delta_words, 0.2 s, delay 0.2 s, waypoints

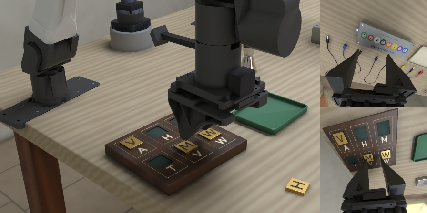R 37 343 585, 1 100 0, 74 0 67, 37. L 417 262 1049, -1 100 -1, 58 1 82, 75. Camera 390, -2 47 88, 100 3 0

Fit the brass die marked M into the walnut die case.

R left 12 down 4 near 11 tipaway 0 L right 0
